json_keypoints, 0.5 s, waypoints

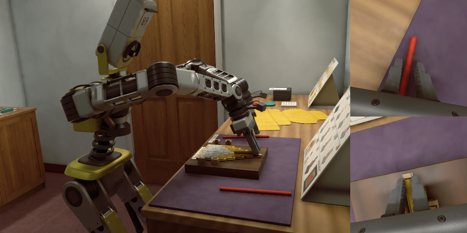R 546 68 69, 39 2 -92, 5 -100 0, 12. L 482 386 42, 33 10 -94, 29 -96 0, 21. Base. Camera 775 -1024 457, -42 88 -23, 90 42 -6
{"right": {"points": [498.2, 65.0, 179.0, 544.8, 83.7, 68.8, 546.5, 52.1, 68.7]}, "left": {"points": [443.2, 374.7, 155.2, 488.3, 366.3, 42.4, 476.2, 406.0, 42.3]}, "base": [0.0, 0.0, 0.000]}

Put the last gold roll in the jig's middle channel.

{"right": {"points": [504.6, 66.6, 173.9, 544.9, 83.7, 61.1, 546.4, 53.8, 61.1]}, "left": {"points": [444.7, 374.3, 137.2, 489.9, 366.0, 24.5, 477.9, 405.6, 24.3]}}
